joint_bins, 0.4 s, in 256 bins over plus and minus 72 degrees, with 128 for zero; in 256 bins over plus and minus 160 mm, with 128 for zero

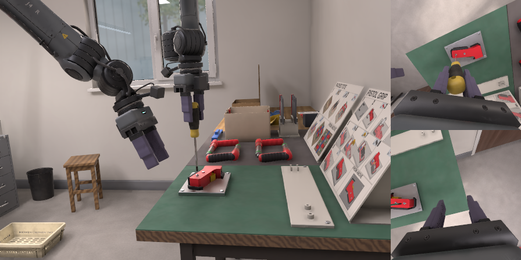R joints -29 56 -43 109 11 -35 -131, 210 -299 158, 42 7 -91, 17 -99 0, 52. L joints 1 3 -74 94 43 -92 12, 201 -80 223, 0 0 -100, 33 95 0, 33. Torso joints 729. Base. Camera 632 -927 350, -45 88 -17, 90 44 -6

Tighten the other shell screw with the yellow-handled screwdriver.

128 128 128 128 128 128 128 142 131 123 122 122 163 127 177 1 128 128 128 128
